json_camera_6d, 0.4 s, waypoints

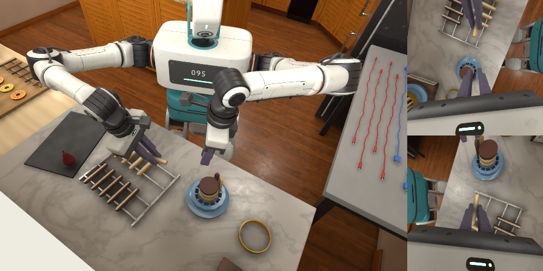R -153 70 746, 31 54 78, -38 82 -42, 14. L 6 62 674, -19 60 78, 8 -78 62, 17. Base. Camera 1618, 5 -63 -77
{"right": {"position": [-0.153, 0.070, 0.746], "rotation": [0.871, 0.166, -0.462, -0.379, 0.825, -0.419], "gripper": 0.014}, "left": {"position": [0.006, 0.062, 0.674], "rotation": [-0.979, -0.181, -0.095, 0.083, -0.777, 0.624], "gripper": 0.017}, "base": [0.000, 0.000, 0.000]}

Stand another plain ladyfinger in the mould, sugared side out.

{"right": {"position": [-0.148, 0.061, 0.735], "rotation": [0.308, 0.641, -0.703, -0.841, 0.529, 0.114], "gripper": 0.010}, "left": {"position": [-0.021, 0.043, 0.664], "rotation": [-0.899, 0.113, -0.424, -0.329, -0.812, 0.481], "gripper": 0.017}, "base": [0.000, 0.000, 0.000]}
